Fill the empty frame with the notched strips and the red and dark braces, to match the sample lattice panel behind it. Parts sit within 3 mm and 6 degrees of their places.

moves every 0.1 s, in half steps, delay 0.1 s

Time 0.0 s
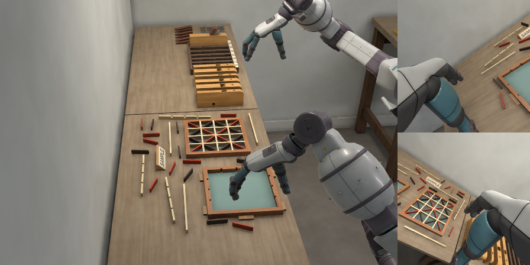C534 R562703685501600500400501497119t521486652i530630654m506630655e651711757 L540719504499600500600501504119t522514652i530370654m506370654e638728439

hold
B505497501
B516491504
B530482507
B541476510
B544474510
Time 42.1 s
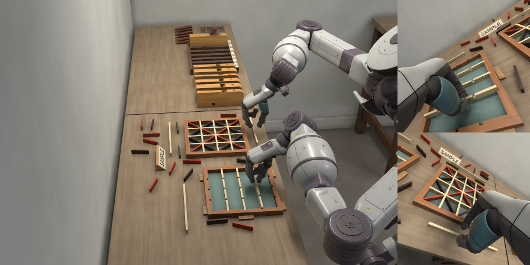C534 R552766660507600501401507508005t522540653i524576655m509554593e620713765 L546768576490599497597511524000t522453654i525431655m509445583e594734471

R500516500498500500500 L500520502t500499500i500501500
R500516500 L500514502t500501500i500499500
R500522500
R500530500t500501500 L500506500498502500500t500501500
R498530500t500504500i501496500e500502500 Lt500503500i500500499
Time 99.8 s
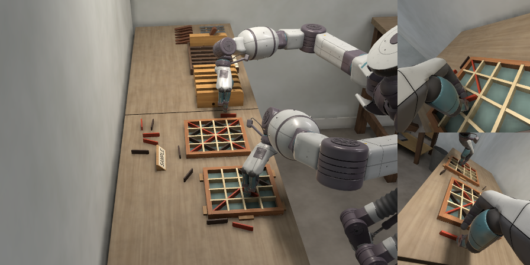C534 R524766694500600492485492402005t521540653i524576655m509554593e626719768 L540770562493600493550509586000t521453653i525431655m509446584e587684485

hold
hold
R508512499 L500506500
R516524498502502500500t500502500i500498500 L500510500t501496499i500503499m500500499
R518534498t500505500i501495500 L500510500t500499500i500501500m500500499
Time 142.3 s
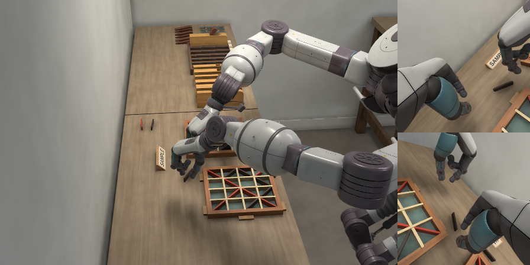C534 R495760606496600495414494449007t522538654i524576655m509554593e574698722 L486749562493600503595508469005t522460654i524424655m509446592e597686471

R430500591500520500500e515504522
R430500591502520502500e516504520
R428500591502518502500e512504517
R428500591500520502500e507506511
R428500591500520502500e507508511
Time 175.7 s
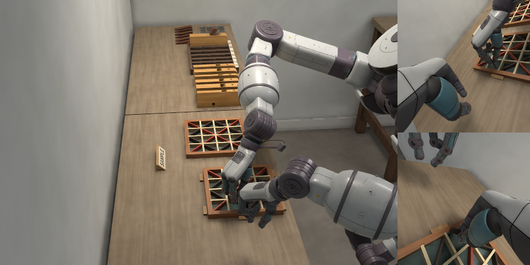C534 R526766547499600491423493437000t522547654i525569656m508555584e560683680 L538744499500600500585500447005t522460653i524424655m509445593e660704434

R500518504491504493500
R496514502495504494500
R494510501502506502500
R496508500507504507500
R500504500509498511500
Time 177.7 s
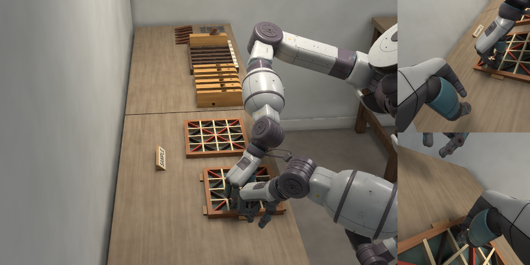C534 R526770547486599500423489437000t522547654i525568656m508555584e559683675 L538744499500600500585500447005t522460653i524424655m509445593e660703434

R498500500514504513500
R498502500511502511500
R500502502509498509500
R502504502507494507500
R502502502505490506500
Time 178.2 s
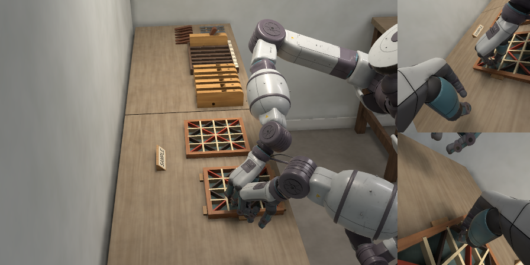C534 R526770547477597509424488436000t522547654i525568656m508555584e560678668 L538744499500600500585500447005t522460653i524424655m509445593e660703434

R502506500505492506500
R502508500
R504510498502502504500
R502510496502506504500
R502508496
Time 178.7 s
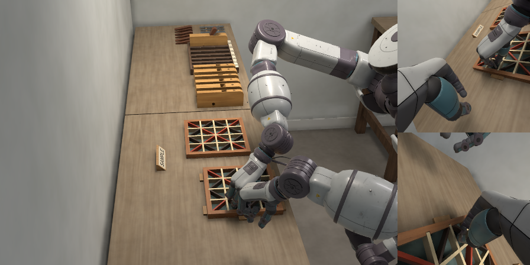C534 R526771547473596511427487433000t522547654i525568656m508555584e560678667 L538744499500600500585500447005t522460653i524424655m509445593e660703434

hold
hold
R500504500
R500508500t501505498i500495498
R500510500t500502499i500498499
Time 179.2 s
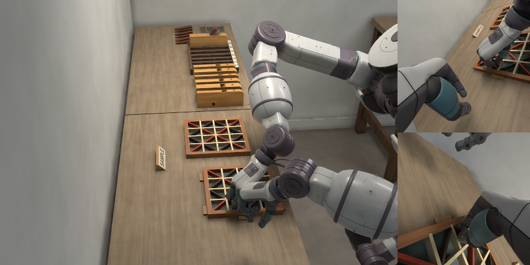C534 R527772547472595512426487434000t522547654i525568656m508555584e560678665 L538744500500600500585500447005t522460653i524424655m509445593e660703434

R500510500t500499500i500501500
hold
Rt501498501
Rt501497501i500501500
Rt502495501i500503500
Rt502491500i500506499m500500503
R498506502t502489499i499506499m500499506
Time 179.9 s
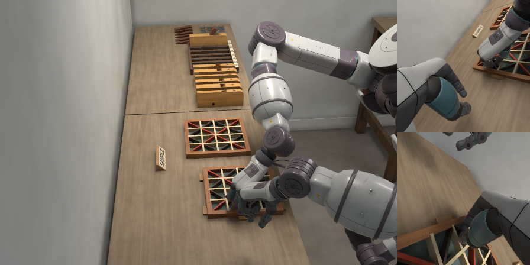C534 R527773547472595512426487434000t520547654i525571656m508555584e559679665 L538744499500600500585500447005t522460653i524424655m509445593e660703434

R498490502t502489500i499504500m500500503e504488500
R500470502t502489500i499503500m500500503e509474505
R503446506m500500503e514464513
R502434516500500498500t500496501i499503500m500500503e517460528 Lt500501500i500499500
R501430540498500496500t499498501i499506500m500500503e522458554 Lt499505500i499495500
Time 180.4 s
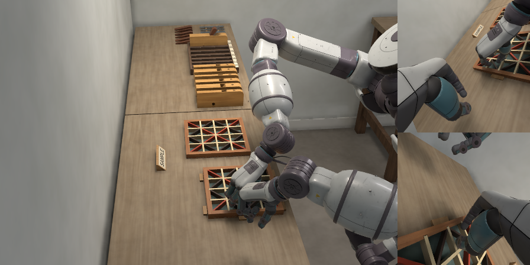C534 R526768547472595512426487434010t522535653i524576655m508554590e561675666 L538744499500600500585500447005t522460653i524424655m509445593e660703434

R499430564497500494500t499496500i499508500e527460579 Lt500508500i499492499
R498432587497500492500t499494500i499510500e534464601 Lt500511500i499490499
R499434597497498490500t500491500i499511500m500500501e541470610 Lt500511500i498489500
R501450599497498490500t500489500i499511500e534504619 Lt500511500i498489500
R501468599497500490500t500490500i499510500e528532618 Lt500511500i499489500
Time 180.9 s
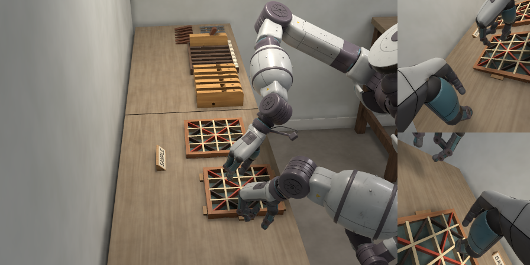C534 R527750564477597510426489434023t521528653i522588655m508554593e568665686 L538744500500600500585500447022t521471653i522413654m509445593e660703434

R499488599497500490500t500493500
R497496599497500490500
R497502599497500490500
R499500599497500490500e549518591
R499500599497500490500e554514588
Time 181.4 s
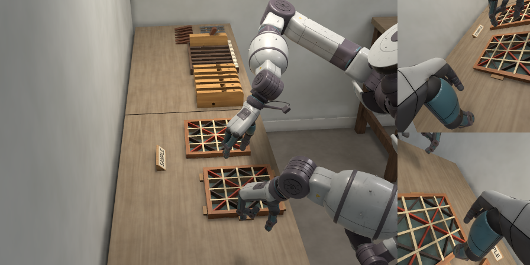C534 R527746589484599506425492434038t521518653i521598655m508554593e577673715 L538744499500600500585500447038t521482653i521402654m509445593e660703434

R499498599497500490500e556520584
R499500597497500490500e556528582
R499500597497500490500
R499500597497500490500e555552578
R499500599497500490500e557558574
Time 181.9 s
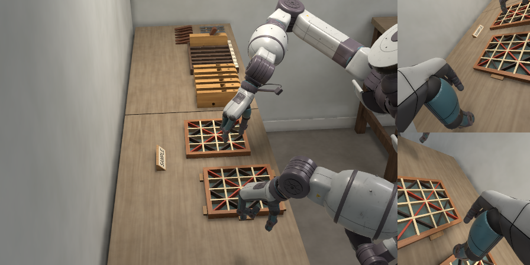C534 R527746613492600503425496434038t521518653i521598655m508554593e591679737 L538744499500600500585500447038t521482653i521402654m509445593e660703434

R499500597497500492500e560544566
R498500589499500492500
R500500566499500492500
R499500544
R500500520
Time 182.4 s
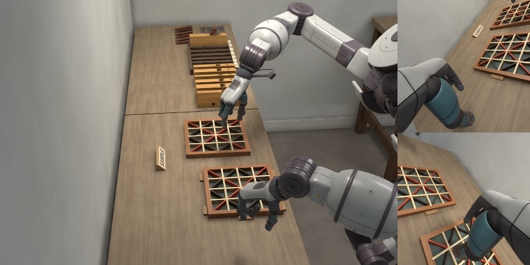C534 R527746636499600500425499434038t521518653i521598655m508554593e605690752 L538744500500600500585500447038t521482653i521402654m509445593e660703434

hold
hold
hold
hold
hold
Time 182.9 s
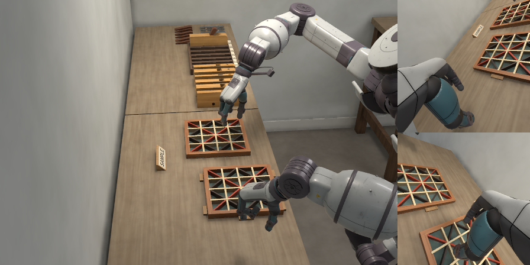C534 R527746638500600500425500434038t521518653i521598655m508554593e606691754 L538744499500600500585500447038t521482653i521402654m509445593e660703434

hold
hold
hold
hold
hold
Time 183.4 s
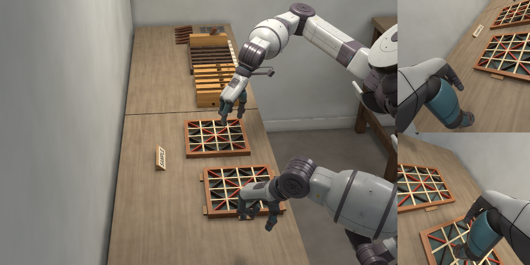C534 R527746638500600500425500434038t521518653i521598655m508554593e606691754 L538744499500600500585500447038t521482653i521402654m509445593e660703434

hold
hold
hold
hold
hold
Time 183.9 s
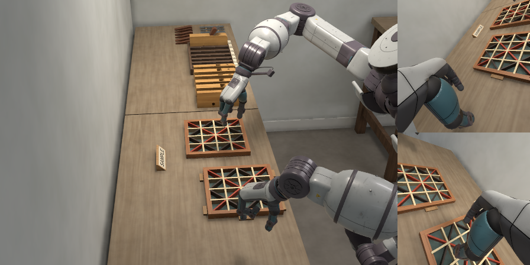C534 R527746638500600500425500434038t521518653i521598655m508554593e606691754 L538744499500600500585500447038t521482653i521402654m509445593e660703434

done
